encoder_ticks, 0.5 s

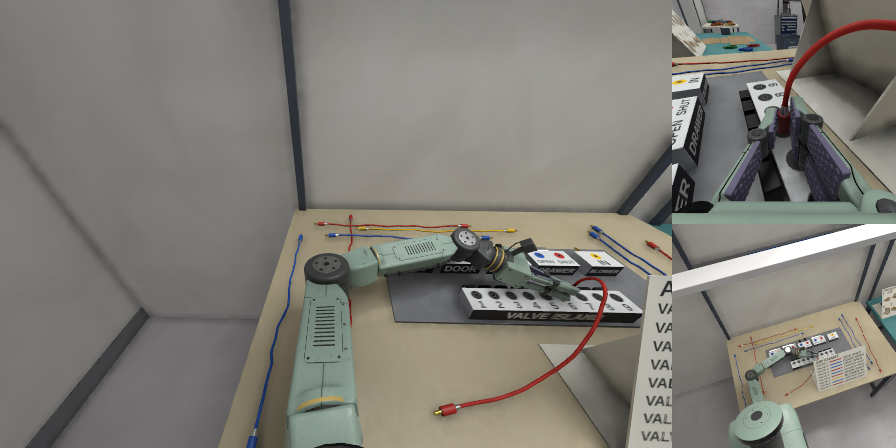R joints -11 81 89 84 29 40 74, 630 -526 73, -35 -91 -22, -93 36 0, 13. Torso joints 618. Base. Camera 242 5 516, 82 2 -57, 3 -100 0
1928,2973,3063,3004,2380,2500,2888,13,618,0,0,2048

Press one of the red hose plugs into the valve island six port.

1926,2979,3063,3010,2387,2497,2880,24,617,0,0,2048
